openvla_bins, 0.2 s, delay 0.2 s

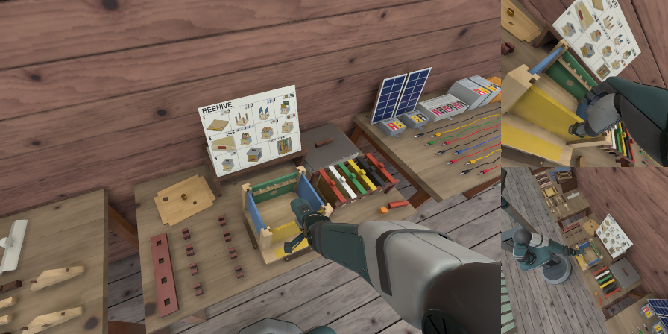R 160 171 726, 14 50 86, -20 -83 52, 39, tips 15 16 126, 20 81 128, 5 59 117. Base. Head 70 53. Camera 873, 0 -61 -80

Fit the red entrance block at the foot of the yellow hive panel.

128 128 128 128 128 128 190 128 128 128 128 128 128 129 127 129 128 128 128 128 128
